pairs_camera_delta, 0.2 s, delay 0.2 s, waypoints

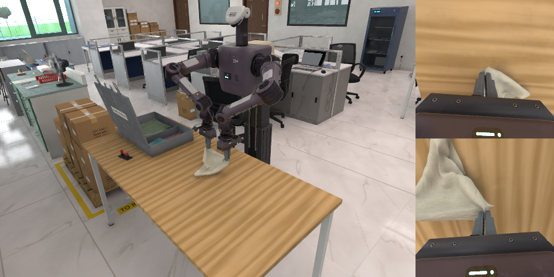R 4 49 1654, 5 90 44, -64 -30 70, 2. L 111 112 1518, 5 89 45, -76 33 -56, 3. Base. Camera 1674, -5 -89 -44

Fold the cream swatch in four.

R: position x=-32 y=-39 z=-31 rotation rx=+0.5 ry=+0.2 rz=+0.2 grip=-2 | L: position x=-25 y=-37 z=-33 rotation rx=+0.0 ry=+0.0 rz=-0.7 grip=-3 | base forward=+0 left=+0 turn_left=+0.0
